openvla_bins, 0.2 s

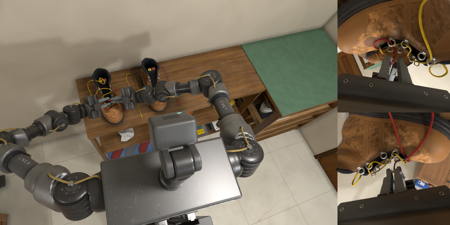R -291 -65 1173, -92 10 37, 21 94 26, 5. L -323 -59 1174, 57 -33 75, -20 -94 -26, 18. Base. Camera 1196, 10 -42 -90

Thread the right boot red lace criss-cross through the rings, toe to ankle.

128 128 128 128 128 128 14 128 128 128 129 128 127 0 128 128 128
